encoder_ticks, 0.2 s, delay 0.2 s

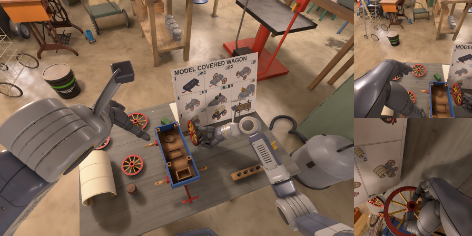R joints 20 35 -33 73 64 -77 116, 574 -15 78, 25 97 -3, 0 -3 -100, 10, tips 19 27 108, 20 61 110, 6 45 63, -10 43 56, -22 41 51. L joints 55 95 -44 112 79 -104 95, 455 188 382, 19 -47 -86, -84 -54 11, 96, tips 15 12 123, 21 -106 124, 4 -106 125, -13 -107 122, -28 -104 102. Torso joints 534. Base. Camera 204 122 731, 57 -10 -81, -16 -99 2
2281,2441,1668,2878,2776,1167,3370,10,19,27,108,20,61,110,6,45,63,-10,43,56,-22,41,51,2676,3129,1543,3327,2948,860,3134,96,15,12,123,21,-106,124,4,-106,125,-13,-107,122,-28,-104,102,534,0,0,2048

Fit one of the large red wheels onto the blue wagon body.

2268,2437,1665,2884,2769,1178,3383,1,19,34,102,21,46,101,6,45,63,-10,43,56,-21,41,51,2676,3128,1543,3327,2948,860,3134,96,15,12,123,21,-106,124,4,-106,125,-13,-107,122,-28,-104,102,534,0,0,2048
